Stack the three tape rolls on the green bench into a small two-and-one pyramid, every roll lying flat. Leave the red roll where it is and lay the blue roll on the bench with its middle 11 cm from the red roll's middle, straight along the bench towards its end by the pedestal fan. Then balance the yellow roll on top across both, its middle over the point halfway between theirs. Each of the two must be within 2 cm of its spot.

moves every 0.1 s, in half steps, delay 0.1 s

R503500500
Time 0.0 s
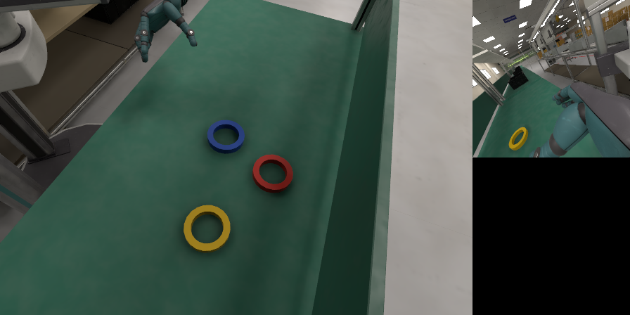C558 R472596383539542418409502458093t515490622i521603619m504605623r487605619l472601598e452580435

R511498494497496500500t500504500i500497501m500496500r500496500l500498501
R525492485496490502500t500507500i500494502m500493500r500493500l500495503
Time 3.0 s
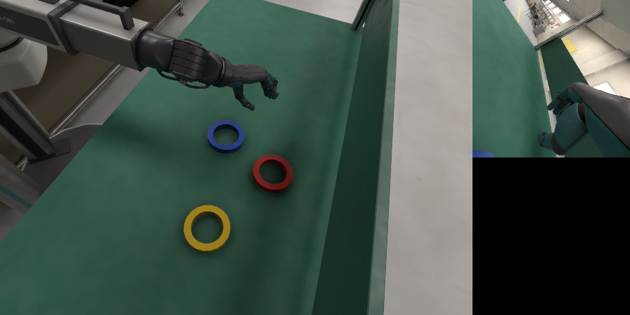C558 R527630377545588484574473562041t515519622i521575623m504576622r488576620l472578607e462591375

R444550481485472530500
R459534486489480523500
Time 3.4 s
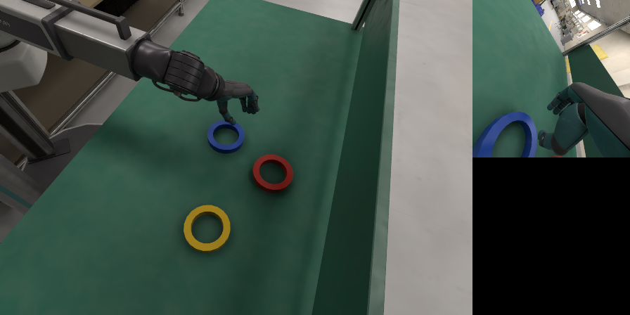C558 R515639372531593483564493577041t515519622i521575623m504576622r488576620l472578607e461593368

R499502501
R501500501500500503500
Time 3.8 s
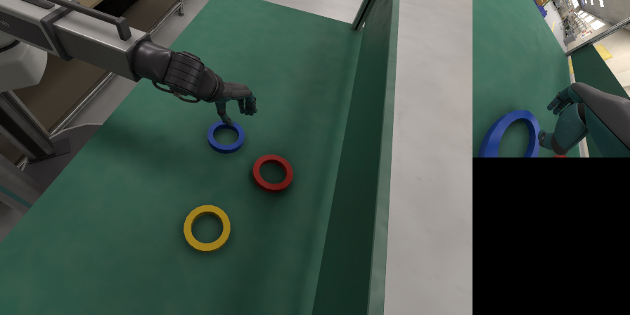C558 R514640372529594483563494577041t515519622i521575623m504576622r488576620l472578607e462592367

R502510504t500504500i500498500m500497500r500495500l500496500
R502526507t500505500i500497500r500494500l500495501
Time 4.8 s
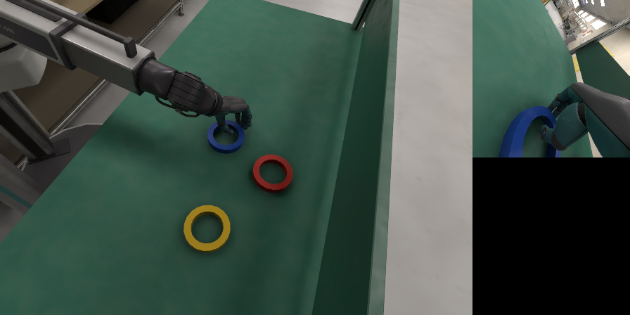C558 R514652373529594483563494577024t515528622i521568623m504567622r488560620l472565608e461603368

Rt500504500i500497500m500496500r500494500l500495500
Rt499504500i500497500m500501500r500494500l500494500
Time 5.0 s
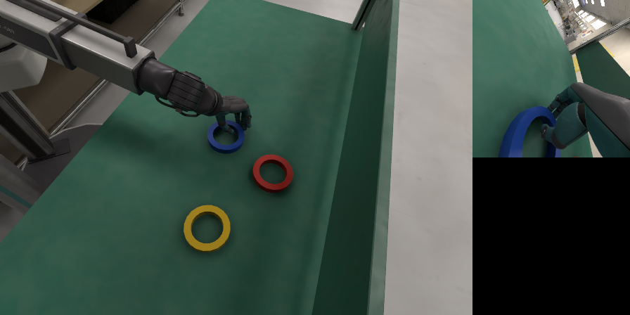C558 R514652373529594483563494577020t516531622i521566623m504565623r488557620l472562608e461603368

Rt499504500i500497500l501494499
Rt500504500i500497500l501494499
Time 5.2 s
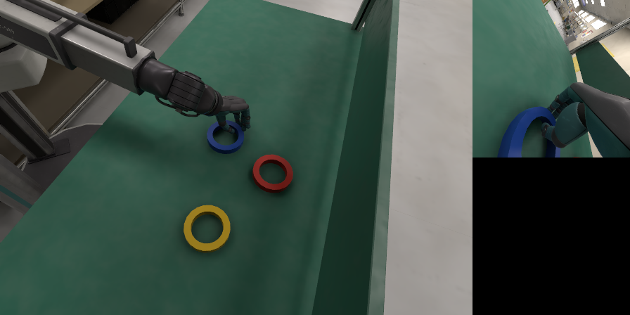C558 R514652373529594483563494577017t515533622i521565623m504565623r487553620l472559608e461603368

Rt500504500i500497499r500499499
Rt500499500i500496499
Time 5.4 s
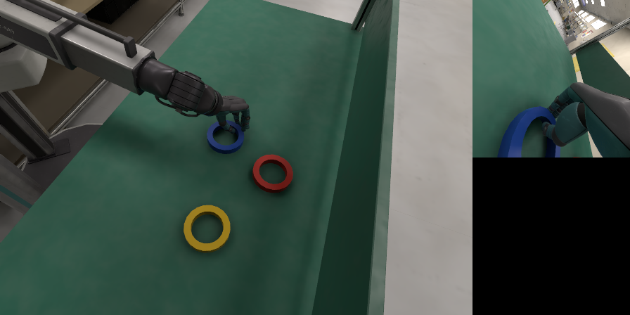C558 R514652373529594483563494577015t515534622i521563623m504566622r487553620l473555607e461603368

Rt500499500
Rt501509497i500498500m500499500r500508500l500508501
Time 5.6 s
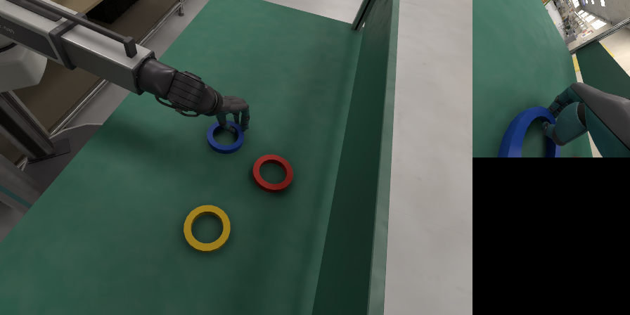C558 R514652373529594483563494577015t515534622i521562622m504566622r487552619l473554607e461603368

Rt503522491i500493498m500495498
Rt504531484i499486496m500492497
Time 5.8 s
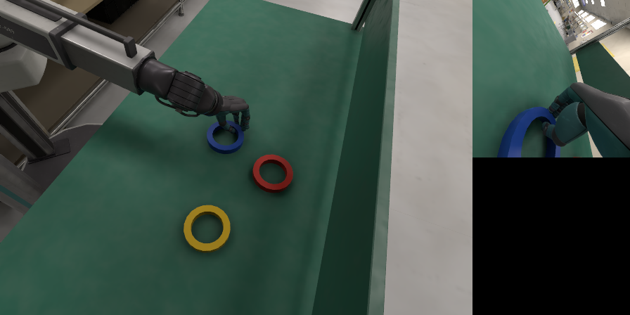C558 R514652373529594483563494577013t515536622i521562623m504566622r487556619l473558607e461603368

Rt503525488
Rt502517492i499485496m500494498r500498499
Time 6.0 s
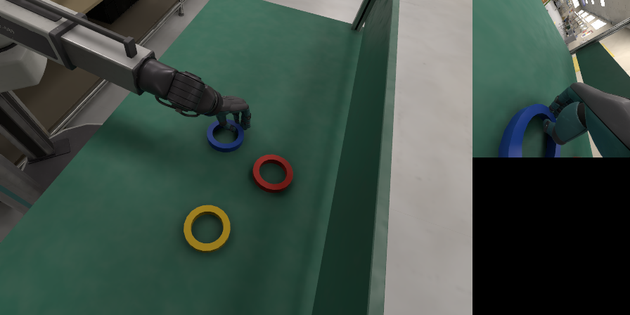C558 R514652373529594483563494577010t516540620i521564623m504565622r487560620l473561608e461603368

Rt501516493r500497499
Rm501494498
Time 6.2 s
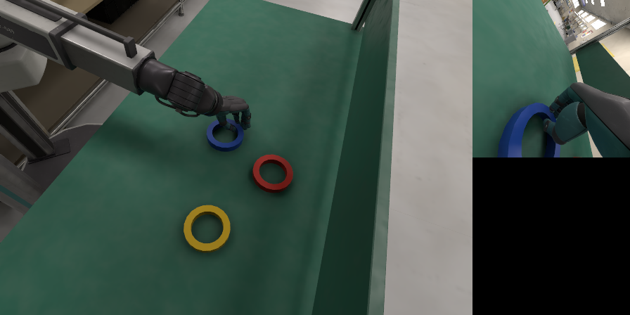C558 R514652373529594483563494577010t516540620i521564623m503565622r487559619l473562608e461603368

R501500501
R503500503
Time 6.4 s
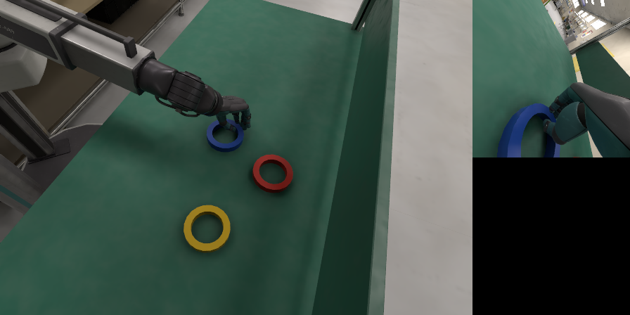C558 R514652373529594483563494577010t516539621i521563623m504565622r487557619l473562608e461603368

hold
hold
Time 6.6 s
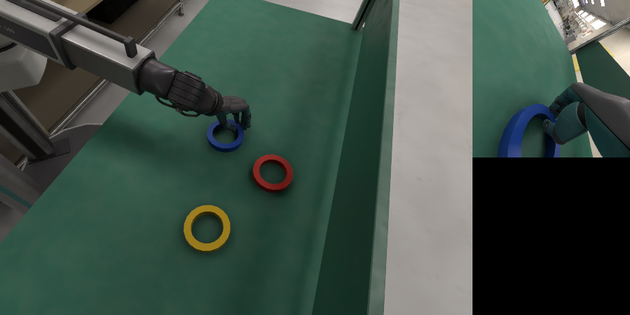C558 R514652373529594483563494577010t515539621i521563623m504565622r487557619l473562608e461603368

hold
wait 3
R501480501
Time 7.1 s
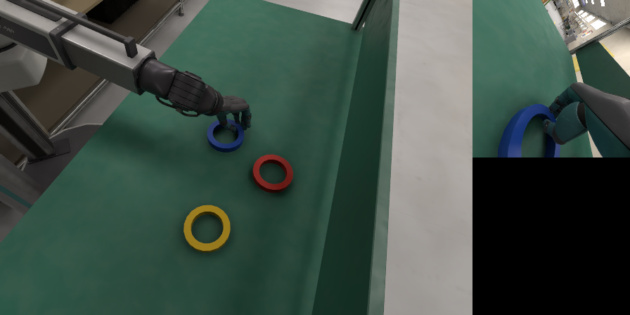C558 R514652373529594483563494577010t515539621i521563623m504565622r487557619l473562608e461603368

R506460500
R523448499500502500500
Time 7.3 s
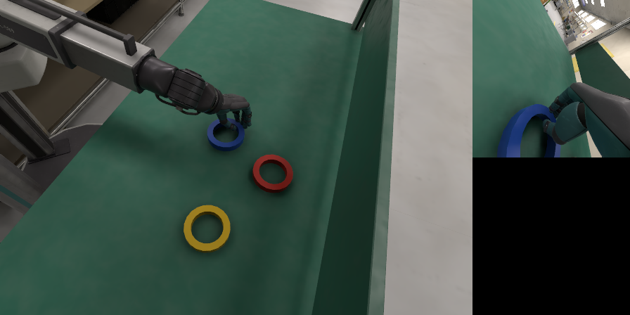C558 R514649373529594483563494577010t515539621i521563623m504565622r487557619l473562608e461602368

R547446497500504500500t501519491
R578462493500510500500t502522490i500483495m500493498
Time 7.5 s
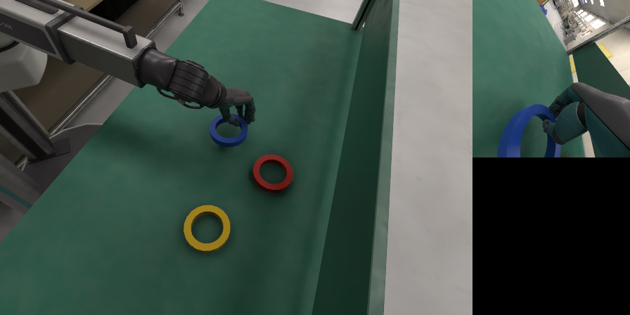C558 R517643372529594483564494577010t515539621i521563623m504565622r487557619l473562608e463597367

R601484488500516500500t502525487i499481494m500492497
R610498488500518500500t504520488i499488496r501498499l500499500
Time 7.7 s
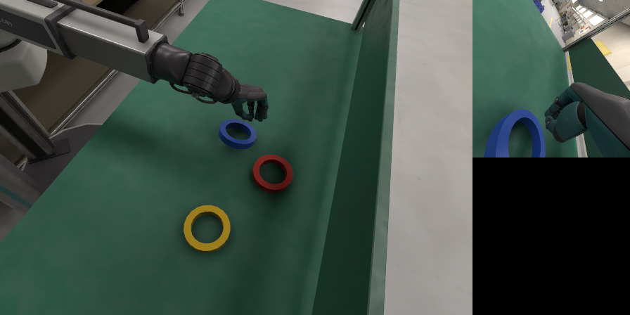C558 R526640371528594482567494574000t515549617i521556621m504560621r487557619l473562608e470593367

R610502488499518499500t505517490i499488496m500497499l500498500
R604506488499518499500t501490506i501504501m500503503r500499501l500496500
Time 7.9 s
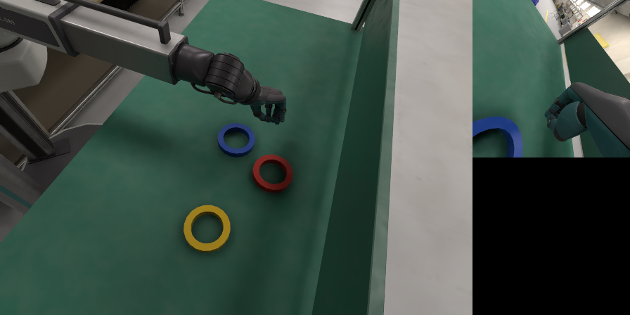C558 R538640370526594480572495569000t514551616i520557622m504558620r488556618l473561608e481592367

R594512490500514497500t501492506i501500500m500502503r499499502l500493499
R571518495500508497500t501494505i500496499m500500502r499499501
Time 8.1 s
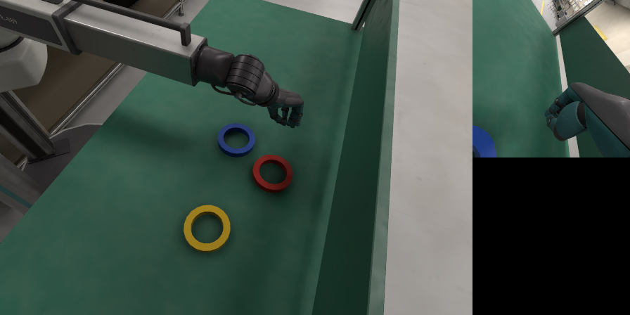C558 R549641368525594478576495564000t514548619i521558622m504560622r488556619l473559608e492593367

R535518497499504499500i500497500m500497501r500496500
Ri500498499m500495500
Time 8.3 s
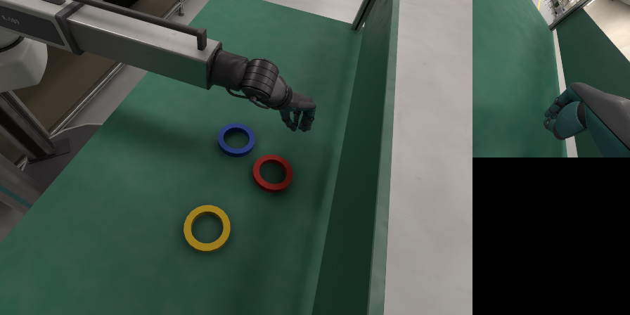C558 R556643368525594478578494563000t515543622i521556621m504560623r487555619l473554607e499594367

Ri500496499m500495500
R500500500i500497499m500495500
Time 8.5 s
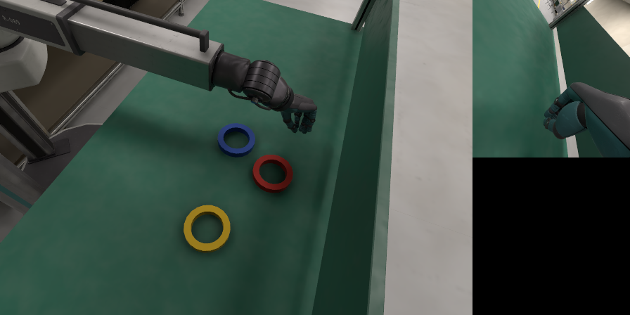C558 R556643367525594477578495562000t515543622i521556621m504557623r488552619l473554607e500595367

Ri500504501m500495500
R497492503t500494500i500503501m500503500r500506500l500506501
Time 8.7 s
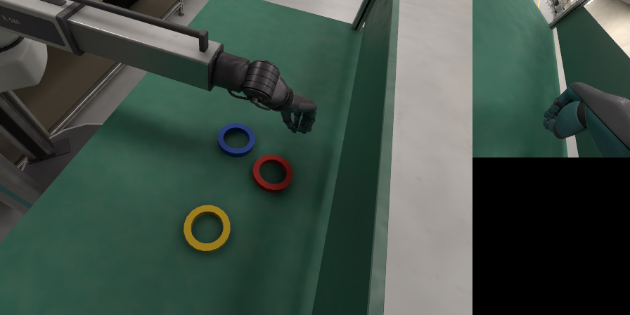C558 R556644367525594477578494562000t515543622i521555621m504554623r488552619l473554607e500595367

R487478505t500491500i500506502m500508500r500510501l500507501
R469470504500496500500t500488500i500507501m500511500r500507499l500511501
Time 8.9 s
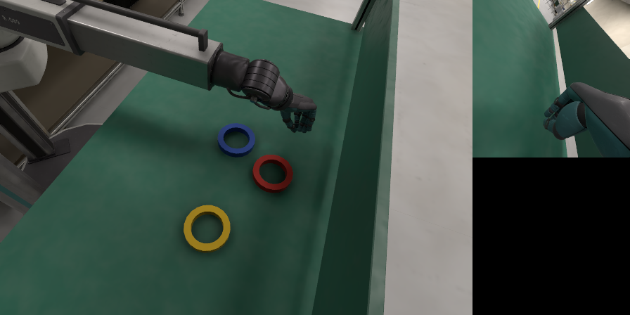C558 R556642368525594477578494562000t515541622i521558622m504554623r488555619l473557607e500595367

R442476506500490500500t500488500i500510501m500512500r500508500l500508500
R418486508500484500500t500488500i500511501m500512500r500508500l500508500
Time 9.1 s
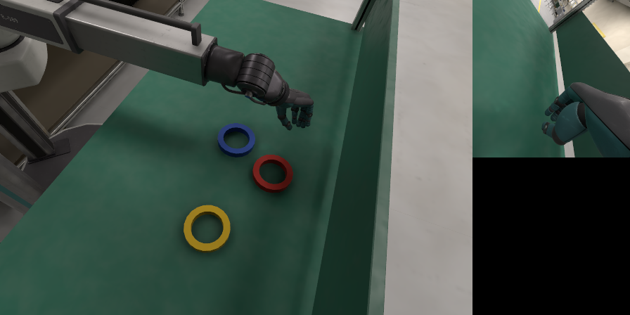C558 R551639368526594478577494564013t515534622i521562623m504562623r488560619l473563608e497592367

R404494509500480500500t500488500i500512500m500512500r500510500l501510500
R404502509500480500500r500511500l500511499
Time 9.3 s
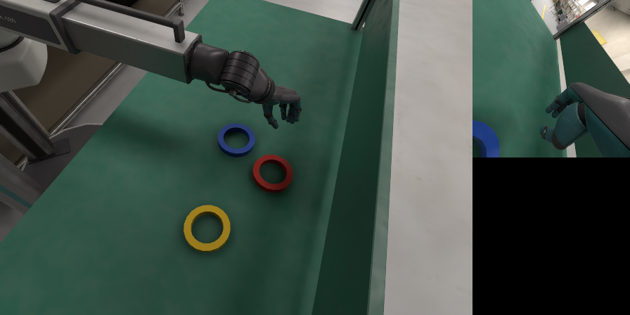C558 R541638369528594479572494569028t515526622i521569624m504569623r488566619l473568608e489591367

R413508509500482500500r500509500
R428514507499486501500
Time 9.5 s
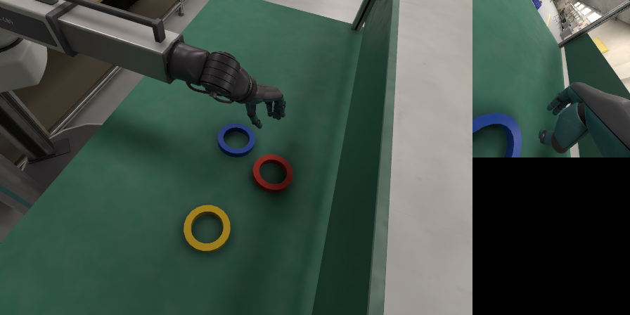C558 R531638370530594481567494574039t515521622i521575623m504575623r488572619l473575608e479591366

R451520506500492503500
R475520504
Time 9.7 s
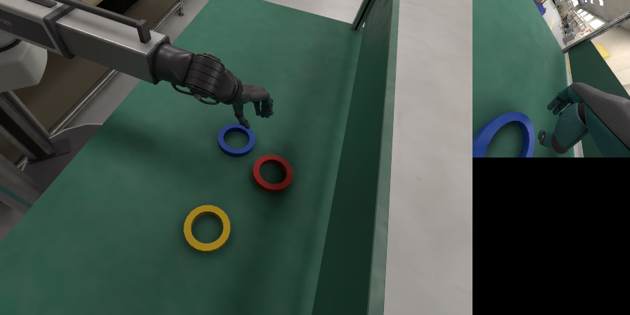C558 R524640370531593482564494577041t515520622i521576623m504575623r488576619l473577607e472592366

R493510502
R499502501500498500500
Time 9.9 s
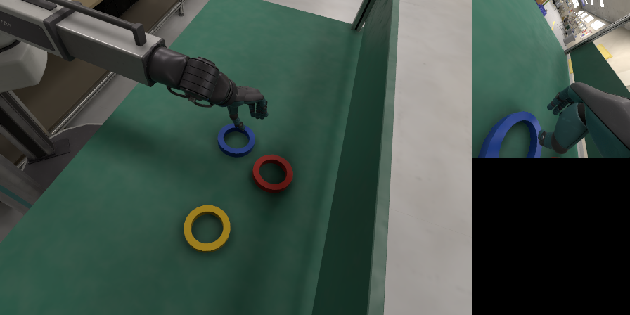C558 R522641371530594483563494577041t515520622i521576623m504575623r488576619l473577607e469594366

hold
hold
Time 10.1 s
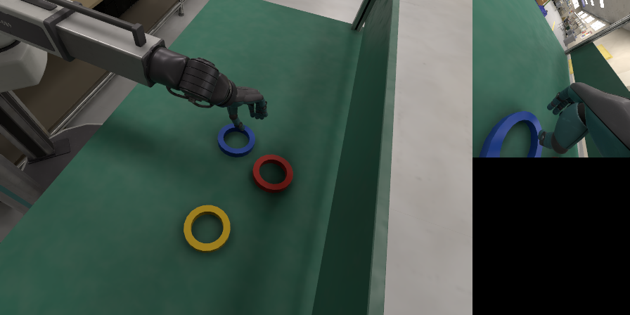C558 R522641371531594483563494578041t515520622i521576623m504575623r488576619l473577607e469594365

R501514501t500505500i500497500m500496500r500497500l500496500
R501530501t500507500i500495500m500494500r500495500l500495501
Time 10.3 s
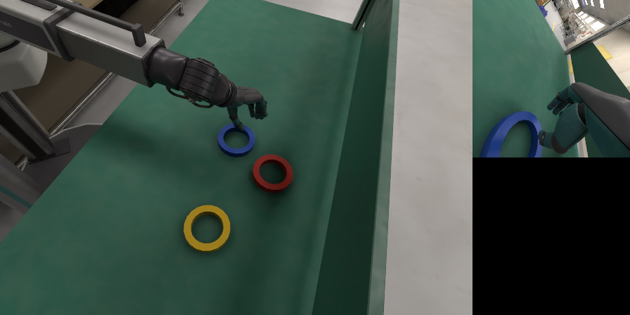C558 R522642371531594483563494578041t515520622i521576623m504575623r488576619l473577607e469594365

R500538500i500495500r500495500
R499538499t500506500i500495500m500494500r500495500l500495500
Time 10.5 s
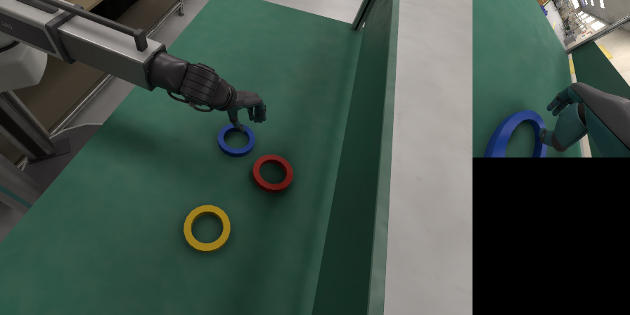C558 R522646371531594483563494578032t515525622i521572623m504571623r488572619l473573608e469597365

R497532497t500505500i500495500m500494500r500495500
R499524499t500505500i500495500m500494500r500495500l500497500
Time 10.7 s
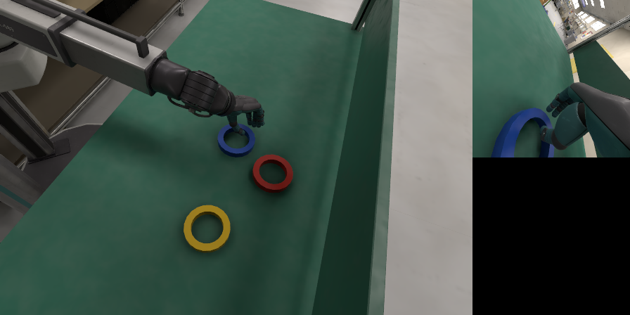C558 R521650370530594483563494578026t515528622i521570623m504568623r488570619l473570608e469600365

R500514500t500505500i500495500m500494500r500495500l500496500
Rt500505500i500495500m500499500r500495500l500495500
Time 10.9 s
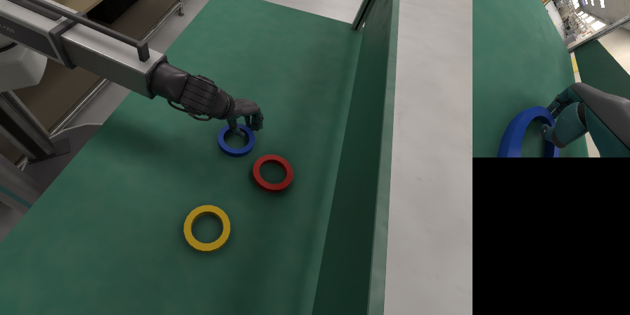C558 R521652370530594483563494578020t515531622i521566623m504565623r488566619l473569608e468603365

Rt500505499i500494499r500495500l500495500
Rt500505499i500495499r500495500l500495500
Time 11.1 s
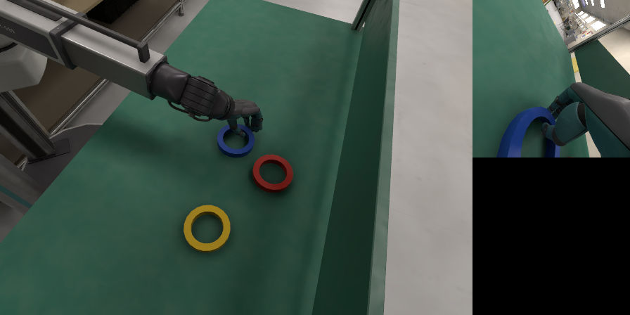C558 R521652370531594483563494578015t515533622i521563623m504564624r488563619l473565608e468603365

Rt500500499i500496499r500495500l500495500
Rt501506498i500499500m500497499
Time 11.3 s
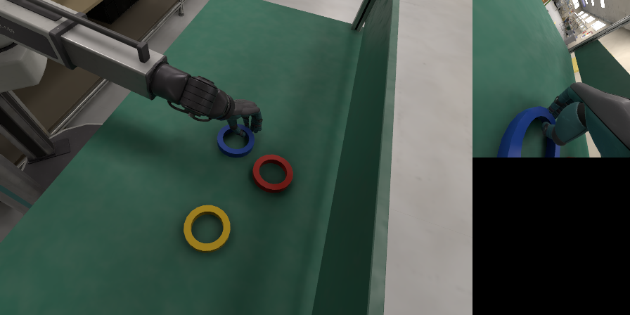C558 R521652370530594483563494578013t515535622i521561622m504565623r488560619l472562608e468603365

Rt502518492i499492498m500493497
Rt504529486i499486496m500490496
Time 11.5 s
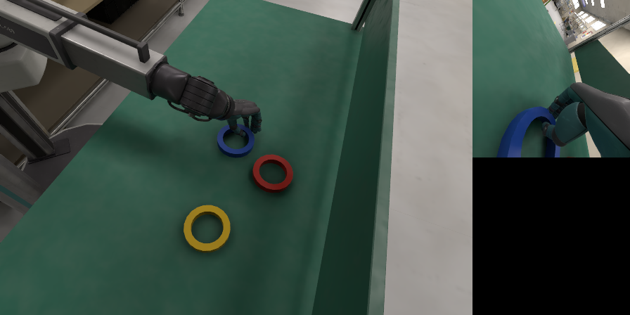C558 R521652370530594483563494578013t515535622i521561623m504564623r488558619l472560608e468603365

Rt504529485i499483495m501490496
Ri499482494m501490496
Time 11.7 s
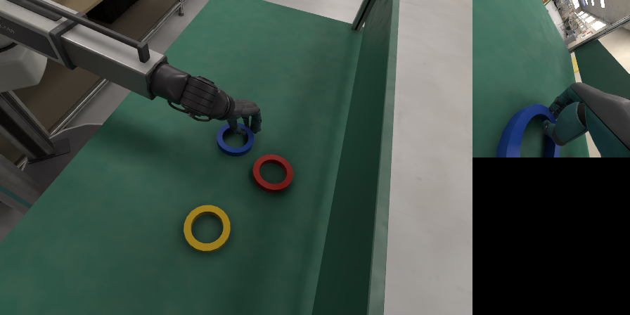C558 R521652370530594483563494578010t516538621i521562623m504563623r488558619l473560608e468603365

Rt503526486i499481494m501489496r500499500l500499500
hold
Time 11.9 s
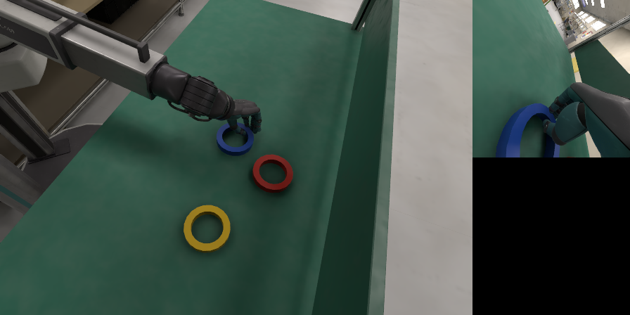C558 R521652370530594483563494578009t516538621i521562623m504563623r488558619l473560608e468603365

hold
R501484501
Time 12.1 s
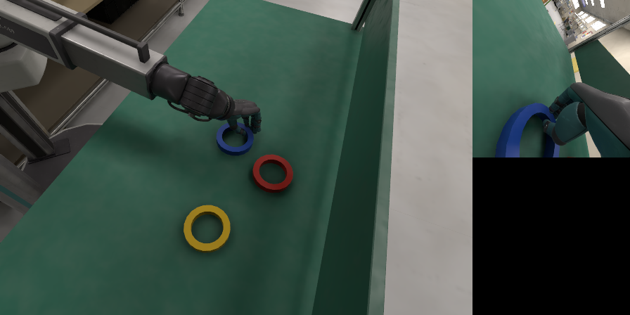C558 R521652370530594483563494578009t516538621i521562623m504563623r488557619l472559608e468603365

R504466501
R514452500500502500500
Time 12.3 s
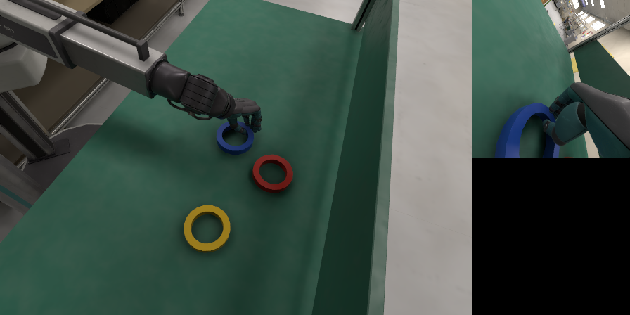C558 R521650370531594483563494578009t516538621i521562623m504563623r488557619l473559608e468602365

R531446499500506500500
R561458497499514501500
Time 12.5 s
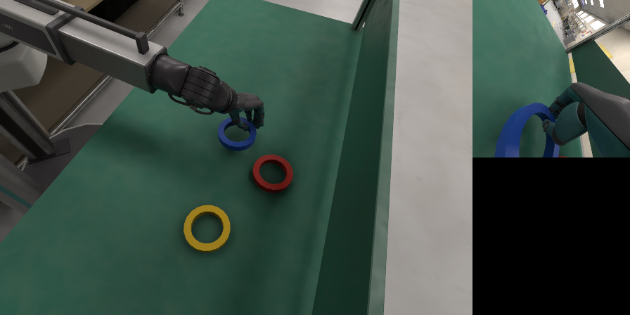C558 R523644370530594483563494577009t516538621i521562623m504563623r488557619l473559608e469598365

R588480494500522500500t502526487i499480494
R600494492500526500500
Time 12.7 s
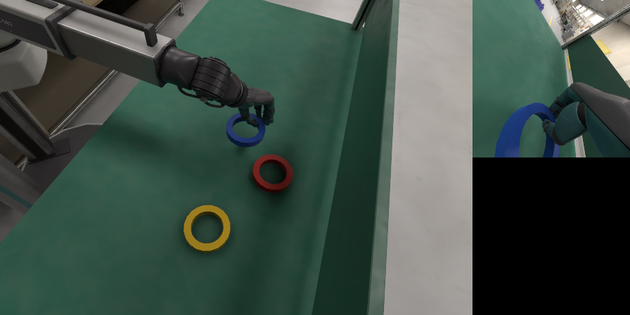C558 R531640369529594481568494573009t516538621i521562623m504563623r488557619l473559608e475593365

R603500492499526499500
R595506493499524499500
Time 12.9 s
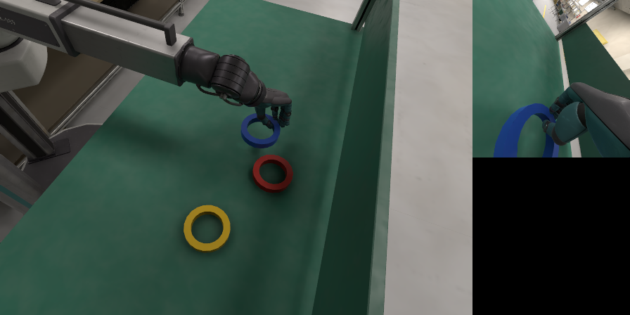C558 R542640368526594478575495566009t516537621i519561622m504562623r488557619l473559608e484593366

R582510495499520499500
R556516495499514499500
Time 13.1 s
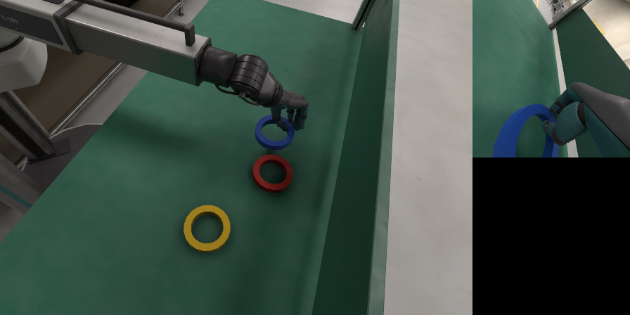C558 R552641367524594476580495559009t516537621i519561622m504561623r488557619l473559608e494593368

R534520499
R516514501500502497500
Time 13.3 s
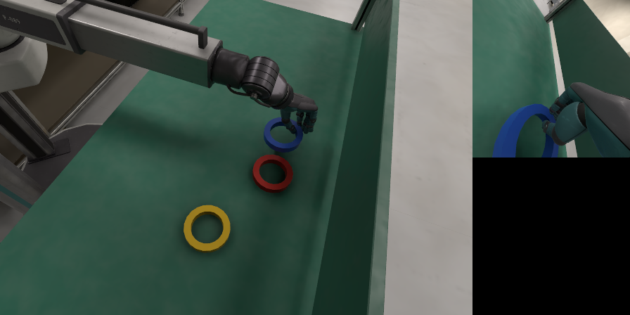C558 R557643366523594474583495556009t516537621i519561622m504561623r488557619l473559608e500594368

hold
Rt501528485i501482494
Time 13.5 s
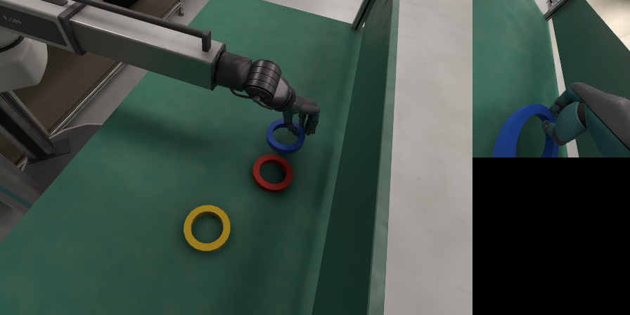C558 R558644366524594475583494555009t516537621i519561622m504561623r488557619l473559608e501596368

hold
R501502501
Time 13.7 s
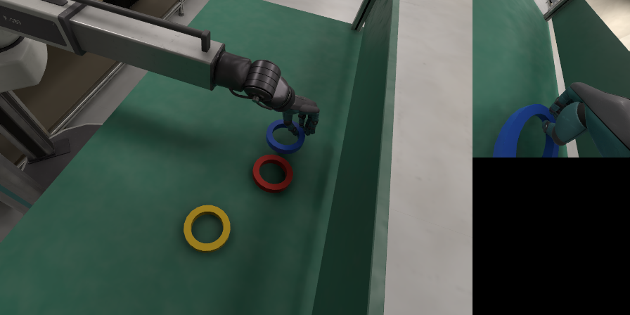C558 R558644366524594475583494555009t515537621i520561622m504561623r488557619l473559608e501596368

R500514503
R499524504
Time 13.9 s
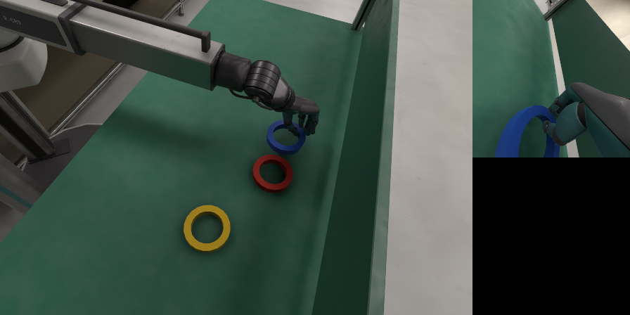C558 R558645366524594475583494555009t515537621i521560622m504562623r488557619l473559608e501597368

R499528501
R499526501
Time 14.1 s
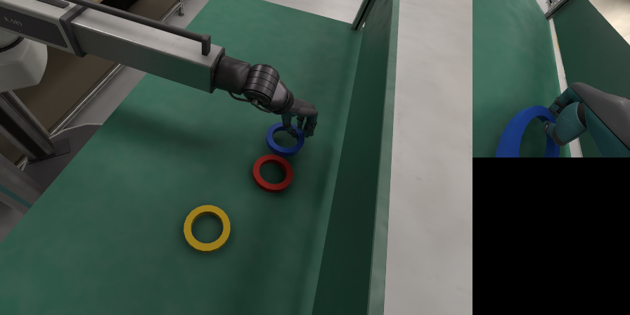C558 R558648367524594474583494555009t514537621i521560622m504562623r488557619l473559608e501599369

R500522503
R500516503
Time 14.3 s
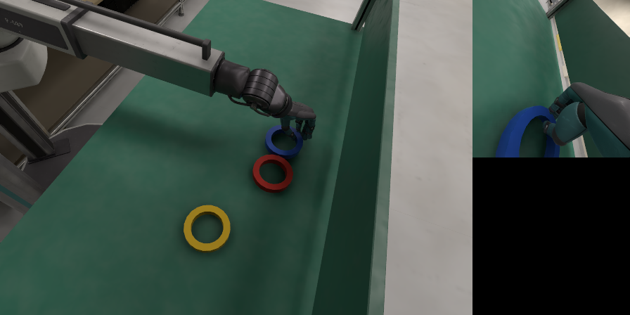C558 R558651366524594475583494555009t514537621i521560622m504562623r488557619l473559608e501602369

R501508501
R500502500
